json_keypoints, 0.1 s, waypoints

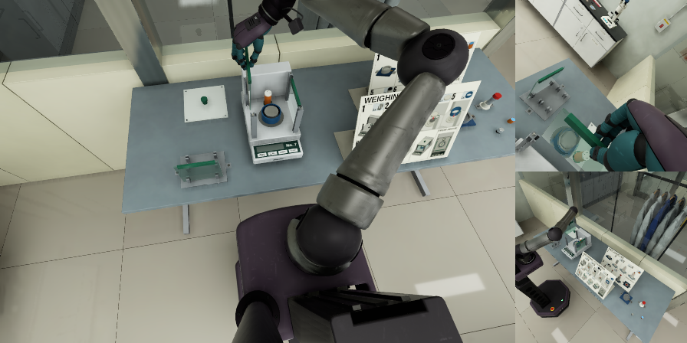R 589 79 349, 8 4 -100, -14 99 3, 4, tips 15 38 125, 21 57 126, 4 55 126, -13 52 122, -27 52 110. Base. Camera 3 143 846, 42 -7 -91, -16 -99 0
{"arm": {"points": [579.2, 74.6, 468.2, 590.5, 67.6, 348.3, 587.1, 91.1, 349.0], "thumb": [14.8, 37.7, 125.3], "index": [20.5, 57.5, 126.2], "middle": [3.9, 55.4, 125.5], "ring": [-12.7, 51.8, 121.7], "little": [-27.1, 51.7, 109.6]}, "base": [0.0, 0.0, 0.000]}

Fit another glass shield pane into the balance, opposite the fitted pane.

{"arm": {"points": [580.0, 76.3, 461.6, 589.7, 69.7, 341.8, 586.1, 89.3, 342.1], "thumb": [15.2, 59.5, 116.2], "index": [20.0, 43.9, 121.2], "middle": [4.2, 52.2, 124.2], "ring": [-11.4, 47.9, 120.1]}, "base": [0.0, -0.1, 0.000]}
